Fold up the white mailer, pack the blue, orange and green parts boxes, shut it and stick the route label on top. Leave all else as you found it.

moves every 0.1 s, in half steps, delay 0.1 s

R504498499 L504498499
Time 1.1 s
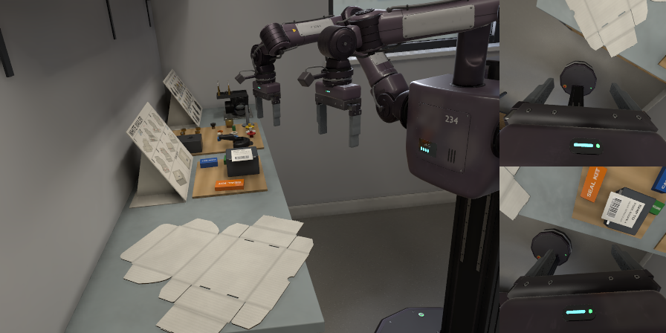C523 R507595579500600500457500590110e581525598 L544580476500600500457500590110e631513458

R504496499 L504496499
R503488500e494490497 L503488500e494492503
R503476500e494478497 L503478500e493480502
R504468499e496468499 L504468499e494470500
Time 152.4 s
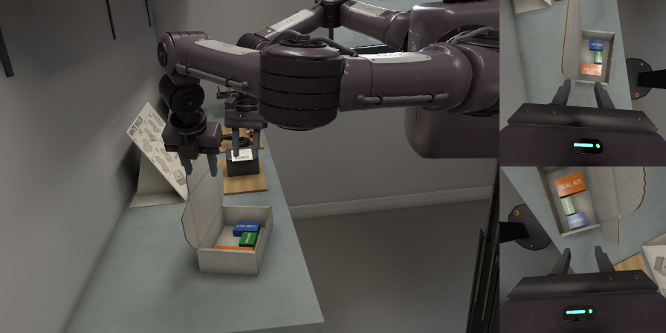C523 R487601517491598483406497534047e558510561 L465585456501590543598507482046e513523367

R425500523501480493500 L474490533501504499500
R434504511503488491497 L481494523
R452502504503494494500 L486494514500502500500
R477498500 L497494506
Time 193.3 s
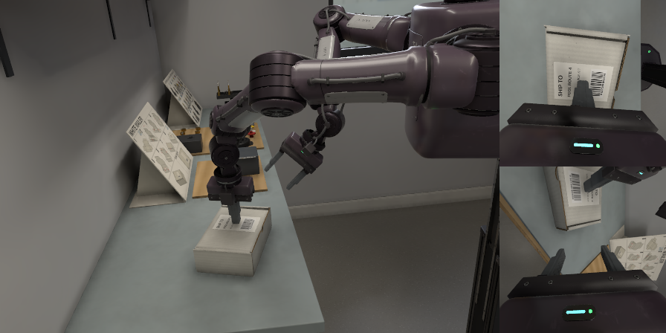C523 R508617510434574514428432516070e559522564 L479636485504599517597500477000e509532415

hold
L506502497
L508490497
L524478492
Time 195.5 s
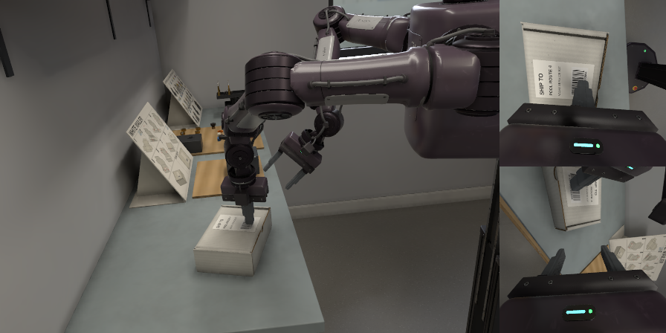C523 R508617510434574514428433516070e559522565 L488634483504598517597500477000e508532409

R507480513500500500506e532502525 L507436443510490501533
R509476514e540506530 L507446421514486503500
R509474517e550510532 L507464407516482501540
R507474521e549504527 L507472404516482501539
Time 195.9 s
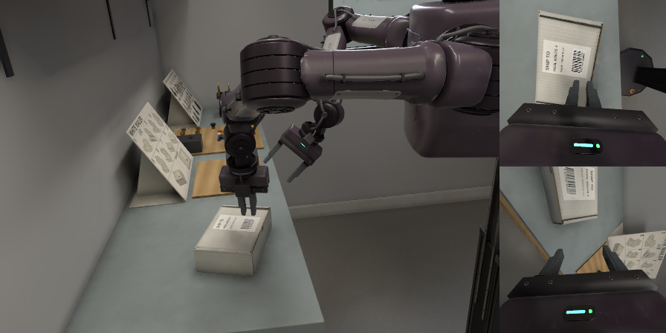C523 R509613514434574514428433516076e567523571 L489622470501597525599503486021e508525390

R505476521501500501504e537496519 L505472408516482501540
R505480518 L507472409514484500529
R506482514 L505474416513484501523
R506486511 L507480432510488501500
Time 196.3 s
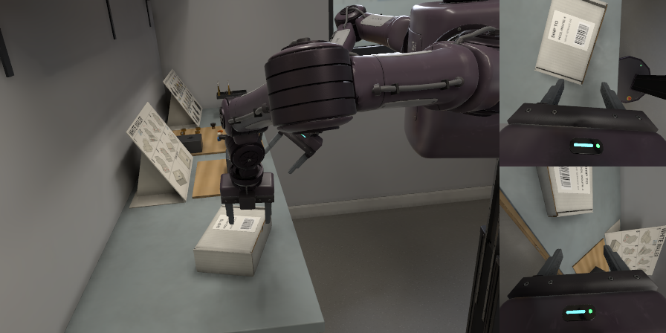C523 R510608519434574514428433516080e577523575 L490615450496593536600505500078e516524362

R503490508e519508507 L505484452507492501500
R503494506 L501492476
L500498494501498499500
hold
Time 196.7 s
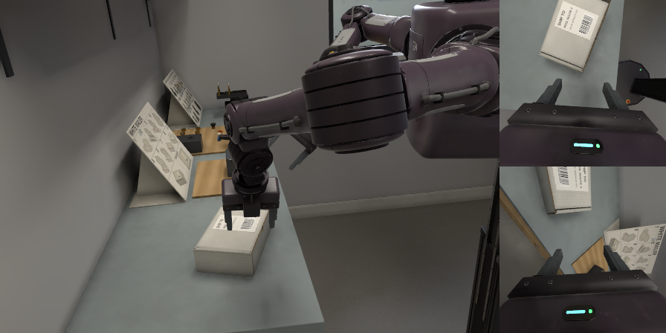C523 R511606520434574514428433516080e582524577 L491613441493591540600505506080e525525349

R500500500
hold
L504498499
hold
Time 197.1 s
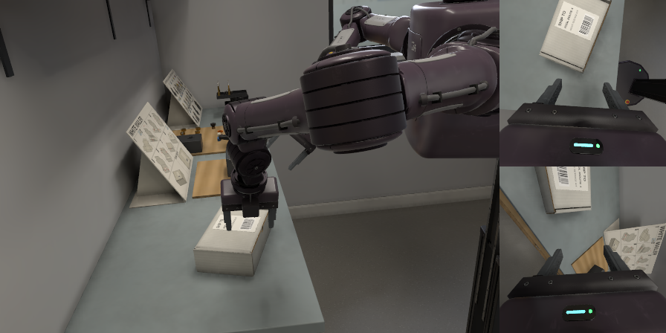C523 R510606520434574514428433516080e581524577 L490613441493591540600504506080e525525349

hold
hold
hold
hold
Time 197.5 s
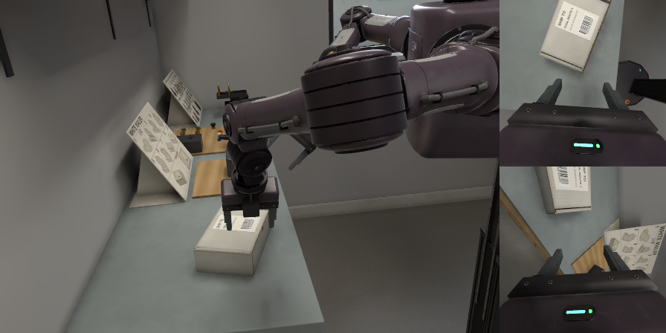C523 R511606520434574514428433516080e581524577 L490613441493591540600504506080e525525349

hold
hold
hold
hold
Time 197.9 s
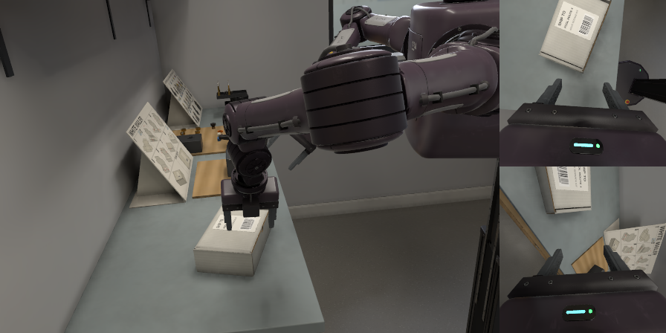C523 R511606520434574514428433516080e581524577 L490613441493591540600504506080e525525348

done
